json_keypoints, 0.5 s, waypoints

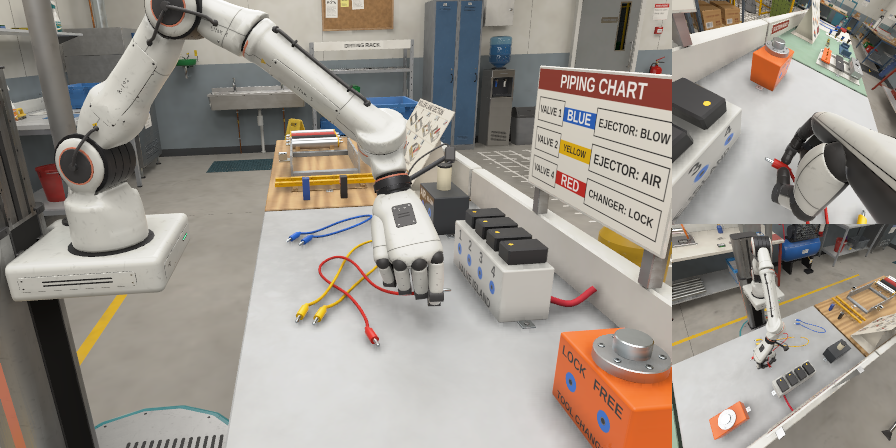R 682 -260 40, 20 17 -96, -2 -98 -18, 0, tips 25 52 154, 26 80 156, 9 64 89, -14 61 79, -31 60 72. Base. Camera 462 -1025 460, 7 94 -34, 100 -9 -3
{"arm": {"points": [658.3, -281.1, 155.9, 682.5, -250.6, 42.0, 682.1, -270.3, 38.4], "thumb": [24.6, 52.4, 153.8], "index": [25.9, 79.8, 156.1], "middle": [9.4, 63.8, 89.2], "ring": [-14.2, 61.3, 79.2], "little": [-31.4, 59.7, 72.2]}, "base": [0.0, 0.0, 0.000]}

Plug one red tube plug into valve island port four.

{"arm": {"points": [703.6, -280.7, 156.7, 727.6, -250.9, 42.5, 727.4, -270.8, 39.0], "thumb": [28.3, 75.5, 140.4], "index": [31.0, 57.2, 142.2], "middle": [9.5, 63.9, 89.3], "ring": [-14.5, 60.8, 79.4], "little": [-30.6, 59.3, 72.4]}}
